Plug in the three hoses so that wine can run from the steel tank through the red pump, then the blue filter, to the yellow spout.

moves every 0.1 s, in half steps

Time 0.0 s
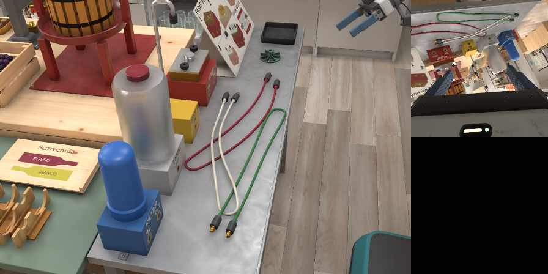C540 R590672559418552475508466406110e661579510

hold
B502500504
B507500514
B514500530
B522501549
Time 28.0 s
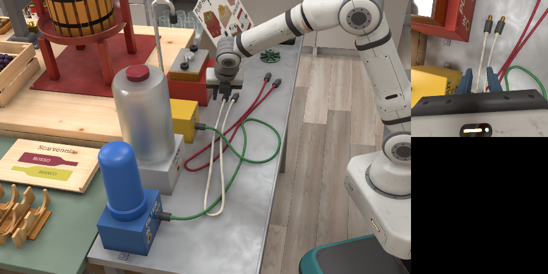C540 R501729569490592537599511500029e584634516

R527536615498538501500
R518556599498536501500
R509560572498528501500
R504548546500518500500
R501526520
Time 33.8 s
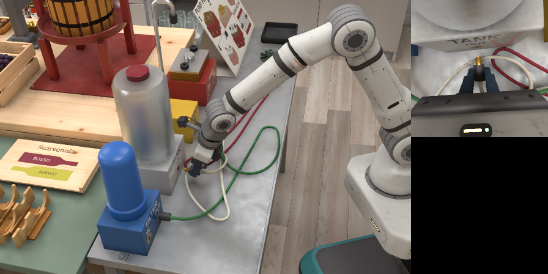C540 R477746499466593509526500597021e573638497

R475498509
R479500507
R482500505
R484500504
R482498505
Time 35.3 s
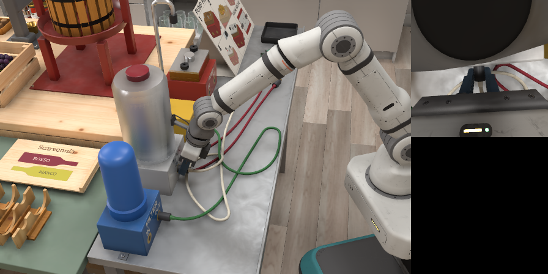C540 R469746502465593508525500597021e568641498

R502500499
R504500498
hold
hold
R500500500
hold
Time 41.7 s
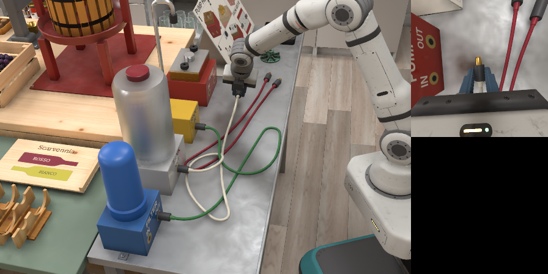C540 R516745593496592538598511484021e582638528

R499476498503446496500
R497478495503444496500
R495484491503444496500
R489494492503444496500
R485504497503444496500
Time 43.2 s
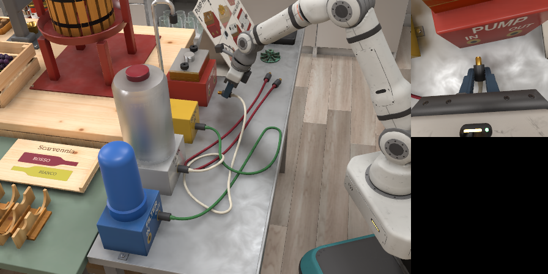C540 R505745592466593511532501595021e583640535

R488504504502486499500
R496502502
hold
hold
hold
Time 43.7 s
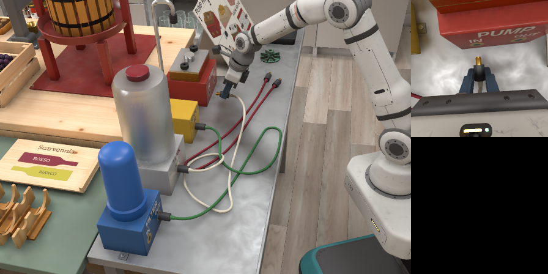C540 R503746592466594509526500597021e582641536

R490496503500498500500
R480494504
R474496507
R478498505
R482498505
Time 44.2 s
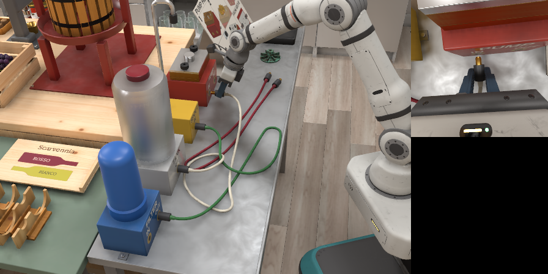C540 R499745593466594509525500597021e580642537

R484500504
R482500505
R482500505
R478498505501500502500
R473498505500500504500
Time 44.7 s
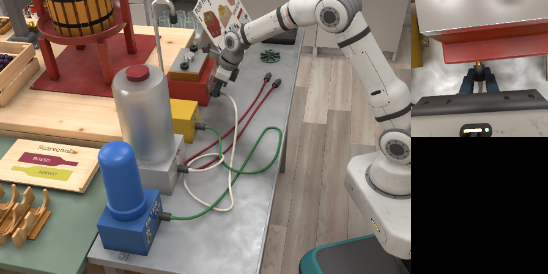C540 R495746595467594509526500597021e577645538

R476498506501500506500
R473500505
hold
hold
R489500501
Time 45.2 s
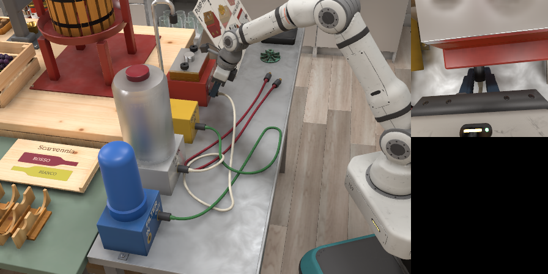C540 R494746595466594509526500597021e576646539

R496500500502500504500
R499500498501500502500
R502500499500500500500
hold
hold
R504500498499500498515
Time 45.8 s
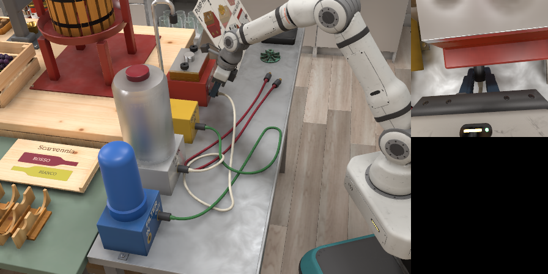C540 R494746595465593509526500597021e576645538

hold
hold
hold
hold
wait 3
R508476498500504500500
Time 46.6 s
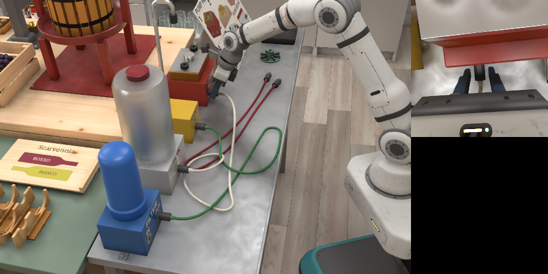C540 R494746595466594509526500597036e576645538

R520452496499512503500
R532436497499528503500
R542442498499544503497
R548452502497554504500
R556462504498558505500
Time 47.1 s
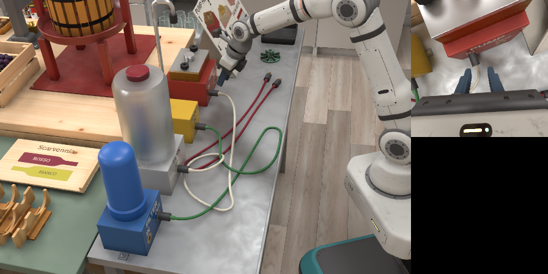C540 R502733594467593518551501586033e585637531

R564474509497558504500
R566482510497558504500
R569490511497558504500
R572496512499558503500
R570500513499558503500
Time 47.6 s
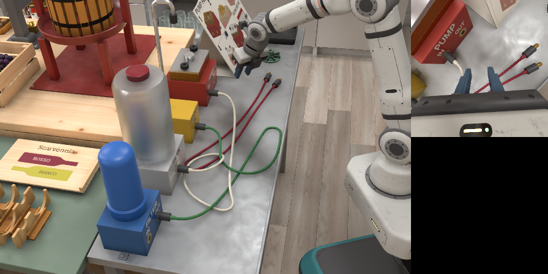C540 R521729597478592533589505546033e595632525

R570498513497558504500
R570498513497558504500
R573500514497558504500
R569504515499558503500
R570508517499558503500
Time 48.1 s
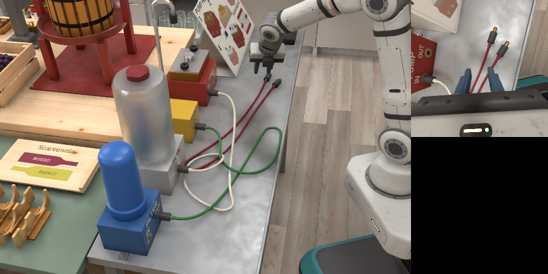C540 R538729601493592539600508498033e600629522

R564520523497558504500
R558532524497558504500
R542542528497556504500
R528546528499552503500
R517542523498542501500
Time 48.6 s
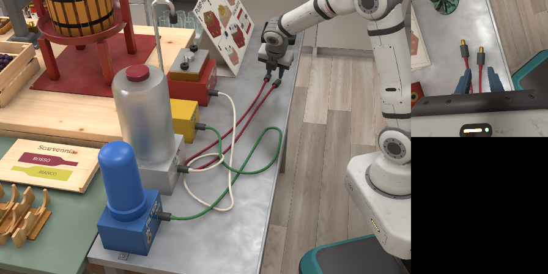C540 R550738607509592538587511452033e598632528

R509534518500528500500
R505518509501514502500
hold
R500500500500502500500
hold
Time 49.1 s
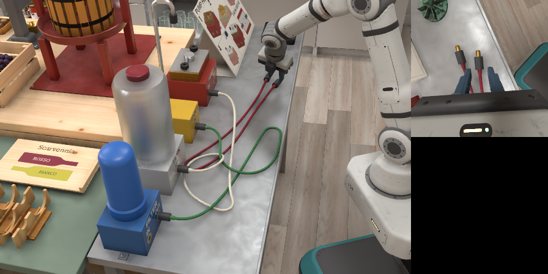C540 R551741609512592537582512444033e595634532

hold
hold
R503512505500498500500
R505524513
R508538519500498500500
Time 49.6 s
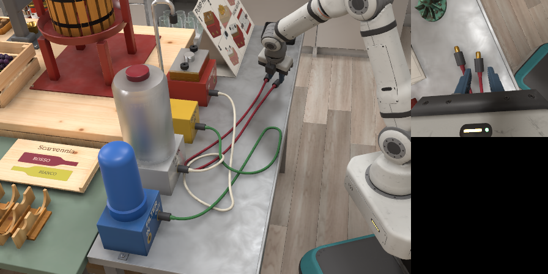C540 R551743610512592537582511444033e594635533

R506542520
R506538515
R504528512
hold
R501504502
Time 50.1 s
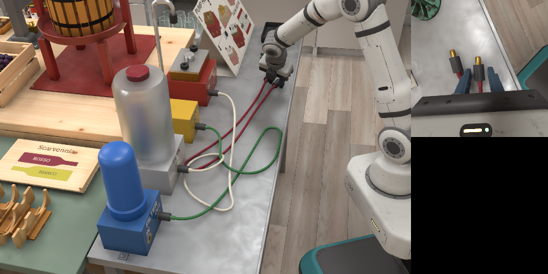C540 R552751614512592537583512445033e591638538

hold
R500500500500500500468
hold
hold
hold
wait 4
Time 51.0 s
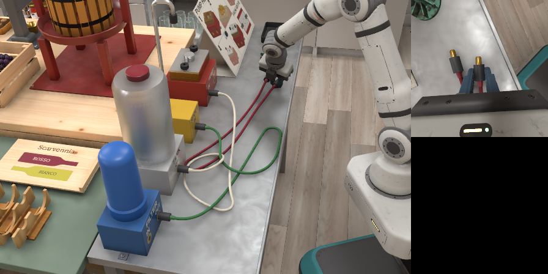C540 R552751614512592537583512445021e591638538

R499472494500496500500
R495442487500492500500
R488414468502484499500
R480408449502476499500
R467426420501470497500
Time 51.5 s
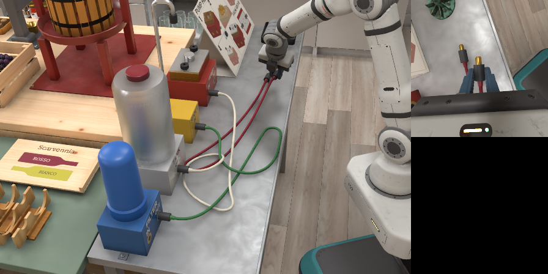C540 R550737608508592539588512454021e597632528

R457454398499466498500
R449482387499466498500
R449494382499468498500
R448500380501468497500
R447502379499466498500
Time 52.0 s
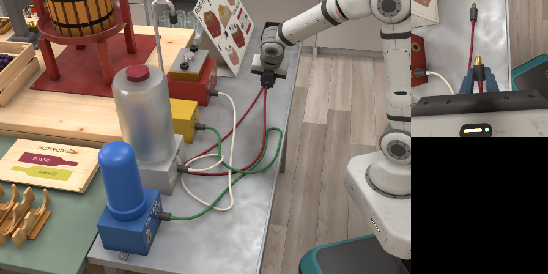C540 R538731581499591541598510480021e603627514

R447504379499466498500
R448502380499466498500
R448502380499466498500
R447502379498466496500
R447504379498466496500
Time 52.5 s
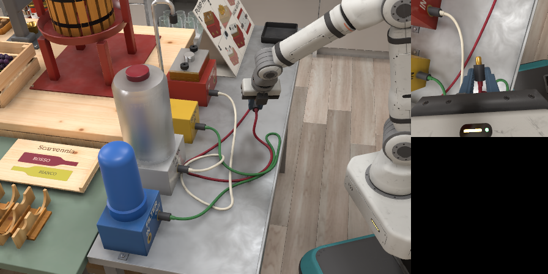C540 R525731551489591539599508510021e605626506

R447504379499466498500
R448502380499466498500
R450502379499466498500
R448502380499466498500
R447502379499466498500
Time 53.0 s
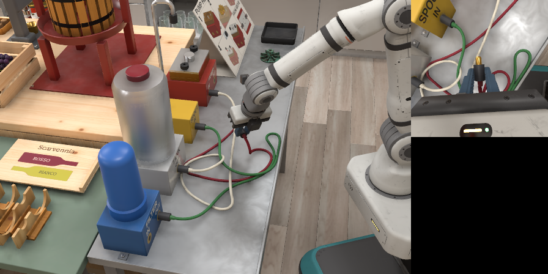C540 R512732521480591536592505538021e601627500

R447500379499466498500
R447502379499468498500
R447502379499466498500
R447502379499466498500
R445502380499466498500
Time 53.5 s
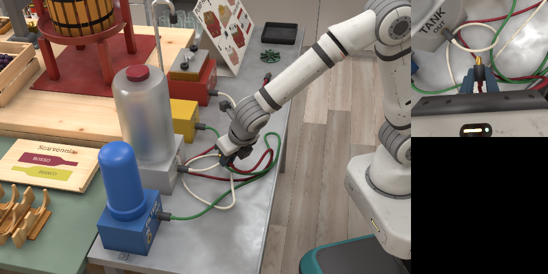C540 R499732491472592529578503563021e593629492

R446502381499466498500
R446502381501466497500
R447502379501466497500
R447502379499466498500
R444504380499466498500
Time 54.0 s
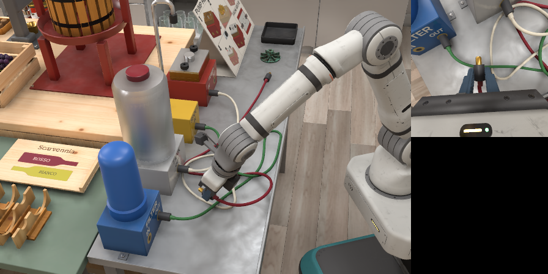C540 R486732461468592521556501583021e581636481

R438512388500466500500
R431526399500466500500
R423546423500468500500
R418558448499472498500
R431556473500478500500
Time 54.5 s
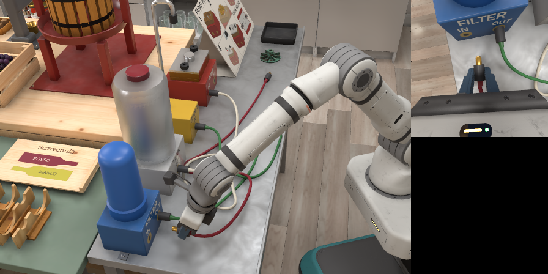C540 R469740438465593512531499595021e566649469

R449542489498486501500
R474520498
R489508501
hold
hold
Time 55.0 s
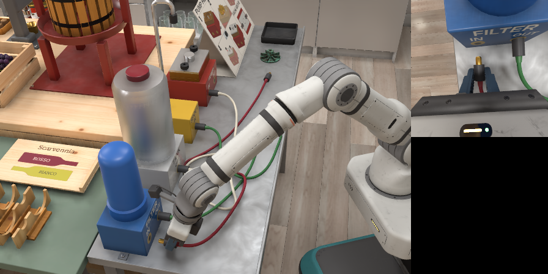C540 R463746437464593509525500597021e560654468

hold
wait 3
R490496503
R480494506501500502500
R473496510
R475498509
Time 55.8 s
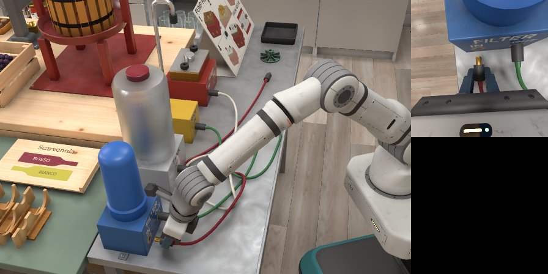C540 R460745438464593510525500597021e559655468

R478498505
R481498503
R484500504
R483500507
R479498507
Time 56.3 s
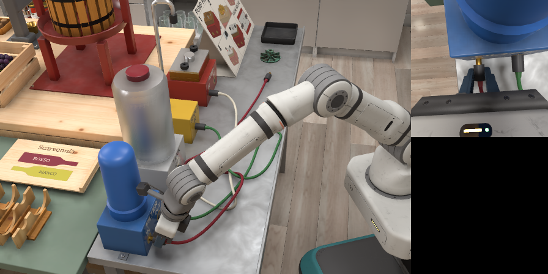C540 R455745439464593509525500597021e556658468

R474498507502502504500
R476498506503500505500
R474498507502500508500
R474498507
R482498505
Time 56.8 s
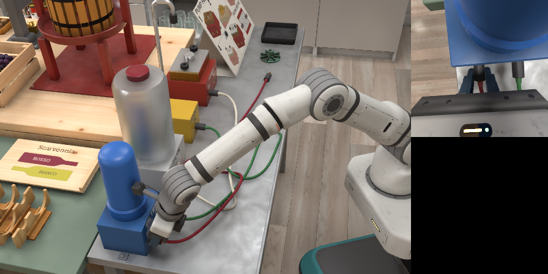C540 R453745440464593511526499597021e554661468

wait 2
R490498503500500504500
R496498502499500503500
R500498500
R502498499
R504498498
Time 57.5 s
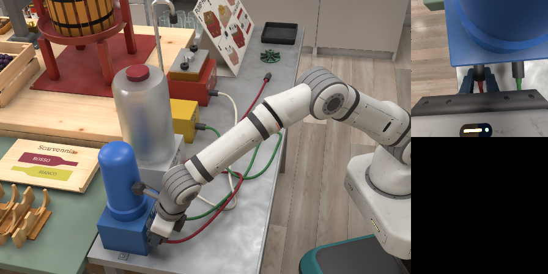C540 R453745440463593510525500597021e554660468

R504498498500500500500
hold
hold
R504498498500500500515
hold
hold
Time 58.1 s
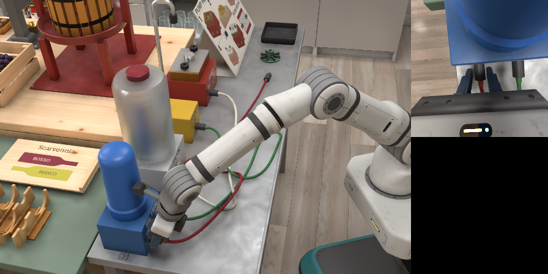C540 R453745439463592510525499597032e554660468

hold
hold
hold
R511474499500502500500
R523448501500506500500
R542424519500514500500
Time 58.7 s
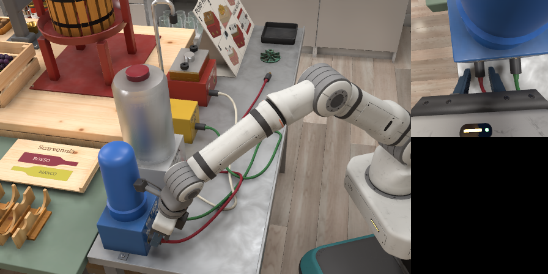C540 R455741439463592511527499596036e557657469

R556424545498522501503
R562444578498528501500
R560468602498530501500
R558490614500530500500
R555498618500530500500
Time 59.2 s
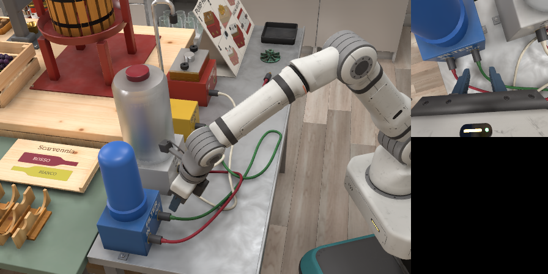C540 R469729459465592518548501588039e571642479

R556498620498530501500
R556498620498532501500
R555498618498532501500
R557500617500532500500
R555500618500530500500
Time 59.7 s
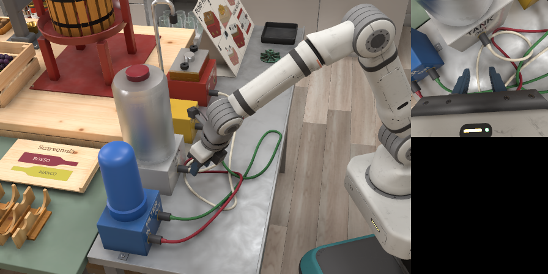C540 R483729488470592525569503572039e582634491

R555498618500530500500
R555498618498530501500
R555498618499530503500
R555498618501530502500
R555498618500532500500
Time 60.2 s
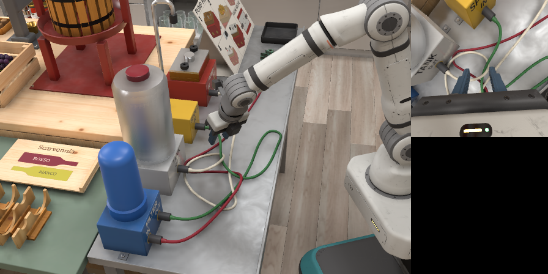C540 R497729517475592531585506552039e592629500

R555500618500532500500
R554498619499530503500
R555498618501530502500
R555498618500530500500
R555498618500530500500
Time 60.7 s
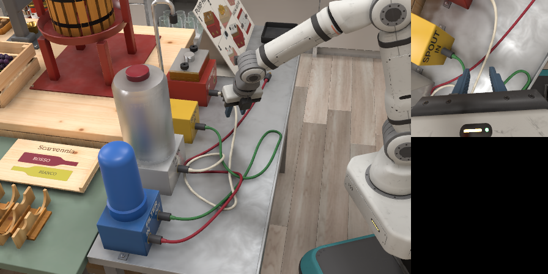C540 R510729544482592535595507530039e598628506

R555498618499530503500
R555498618501532502500
R555500618500532500500
R554498619500530500500
R555498618498530501500
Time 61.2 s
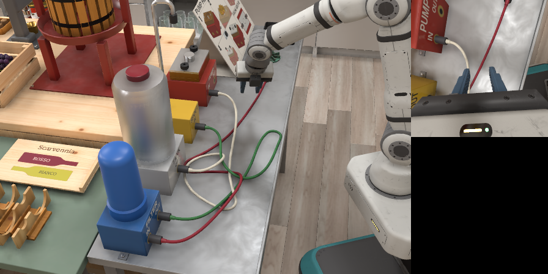C540 R524728573491592537600508504039e600628514

R555498618501530502500
R555500618501530502500
R554506619501530502500
R552516615498530501500
R543538606498528501500
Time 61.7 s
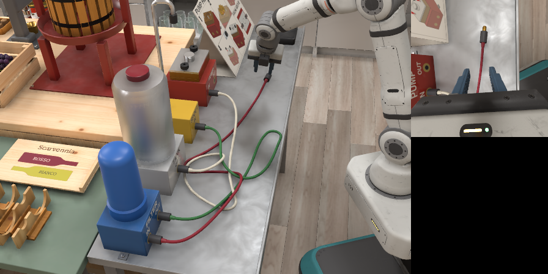C540 R538729602499593538597510478039e598631526

R532556591500526500500
R521558566500520500500
R513546541501512502500
R504526520503506501500
hold
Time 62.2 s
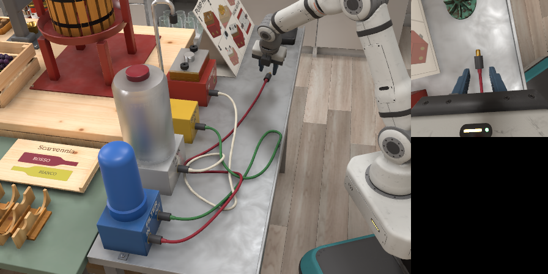C540 R544741619504593536592511461039e592637538

R498502501
hold
hold
R501512506
R502526512
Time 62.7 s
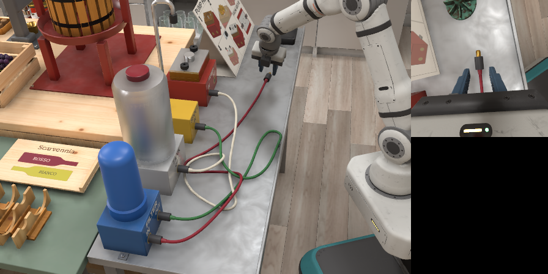C540 R544742620505593537592511461039e592637538

R503540519498498501500
R504542520
R504538516
R502528512
hold
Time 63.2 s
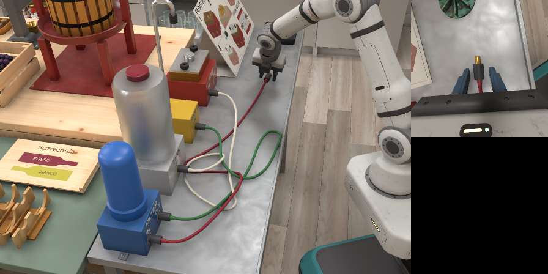C540 R545751624504593536592511462039e589641544

R499504503
hold
R500500500502500499461
hold
R500500500500500500500
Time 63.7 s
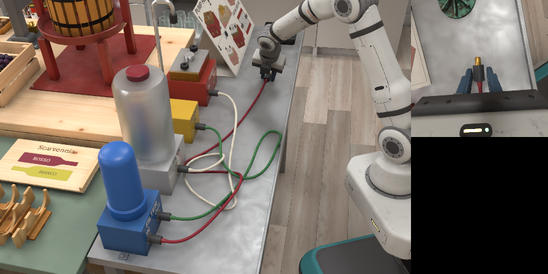C540 R545752624504593537592511462024e588642544

hold
R500500500
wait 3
R498478496500494500500
R496454493502486499500
R493442490502470499500
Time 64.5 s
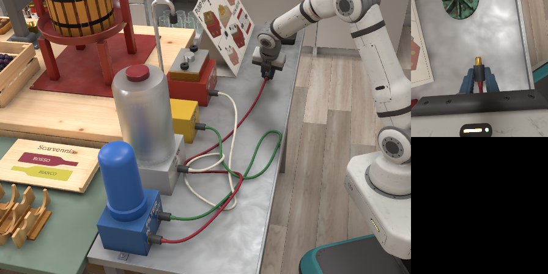C540 R545748624503593537593511466021e590640542

R487448489503454496500
R477456487503446496500
R470460482503444496500
R461472478503442496500
R457482478503442496500
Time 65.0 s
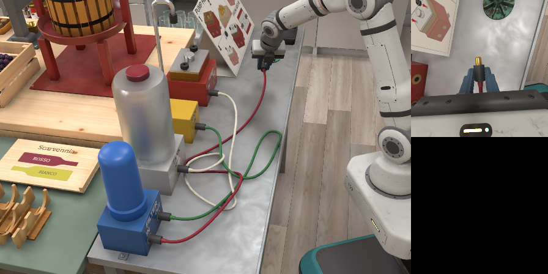C540 R540738620490592537600508505021e595635536

R452492478503442496500
R450498479503442496500
R450504479503442496500
R449510481503442496500
R449514484503444496500
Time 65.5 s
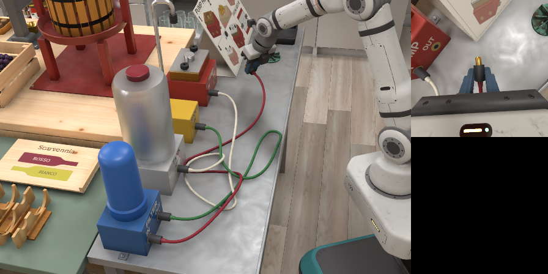C540 R528737614476592530585505552021e593636536

R451516488503444496500
R451518489503442496500
R453522493503442496500
R455524497503444496500
R458524497503450496500
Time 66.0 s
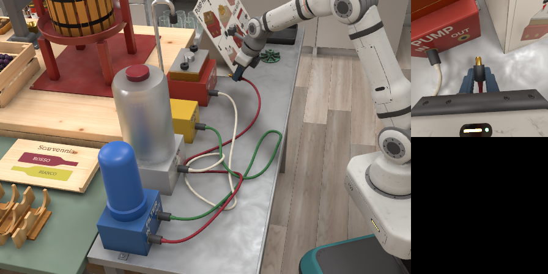C540 R514742612467593516546501589021e587641542

R465522498503460496500
R472518499502472499500
R485510501500484500500
R494502501
hold
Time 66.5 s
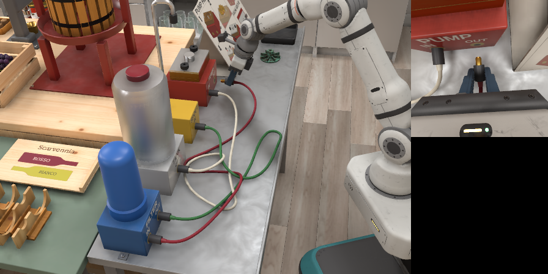C540 R508746611465593509525501597021e582646546

hold
hold
R492500502
R482498505503502501500
R476498506
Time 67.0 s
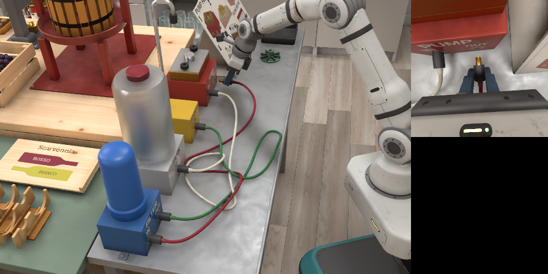C540 R507746612465593509526500597021e581646546

R476498506
R480500504
R482500505
R484498504
R482498505
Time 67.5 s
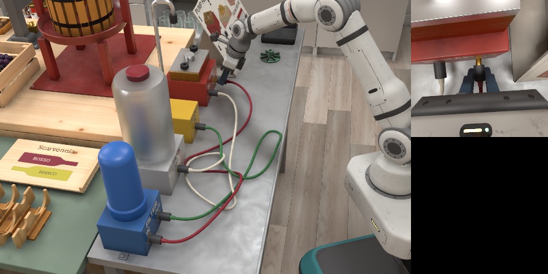C540 R501746613466593510526499596021e579649547

R479498507
R476498506500500504500
R476500506501500506500
R476500506
R476500506
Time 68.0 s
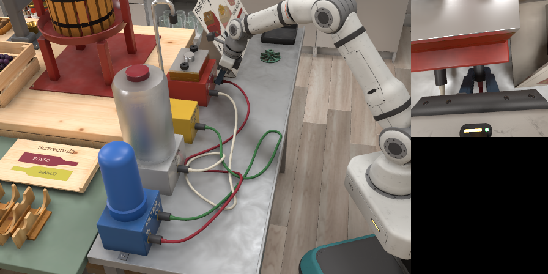C540 R499746614465593510526500596021e577651549

hold
R484500504503500505500
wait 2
R489500501502500504500
R496500500
R499500498501500502500
